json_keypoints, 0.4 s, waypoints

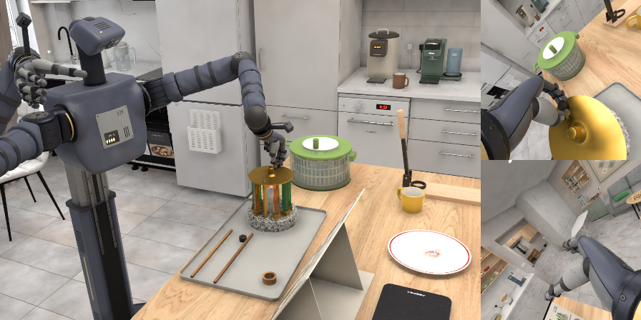R 517 -381 647, 95 29 -13, 30 -95 5, 96, tips 15 -12 123, 21 106 124, 4 106 125, -13 107 122, -28 104 102. L 517 338 192, 0 0 -100, 17 -99 0, 17, tips 17 -30 125, 24 -62 126, 7 -63 125, -10 -43 56, -22 -42 51. Camera 1409 -892 866, -60 70 -40, 77 63 -6
{"right": {"points": [403.3, -415.8, 662.7, 499.4, -325.4, 644.2, 534.4, -435.9, 649.5], "thumb": [14.9, -12.0, 123.1], "index": [21.1, 105.6, 124.2], "middle": [3.9, 106.3, 125.3], "ring": [-12.5, 106.7, 121.6], "little": [-28.2, 104.4, 102.2]}, "left": {"points": [517.3, 338.4, 311.8, 520.3, 320.1, 191.9, 514.1, 356.5, 191.8], "thumb": [16.8, -30.3, 124.6], "index": [24.1, -61.8, 125.5], "middle": [6.7, -62.6, 125.5], "ring": [-10.1, -43.2, 56.0], "little": [-21.9, -42.0, 50.8]}}

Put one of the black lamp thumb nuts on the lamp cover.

{"right": {"points": [403.5, -415.7, 662.8, 499.7, -325.4, 644.2, 534.6, -435.9, 649.5]}, "left": {"points": [517.9, 338.4, 310.7, 510.8, 329.4, 190.8, 524.7, 346.2, 190.7], "thumb": [16.0, -38.4, 122.6], "index": [23.3, -57.3, 124.3], "middle": [6.4, -57.1, 123.6], "ring": [-10.3, -42.6, 55.8], "little": [-21.5, -42.0, 50.7]}}
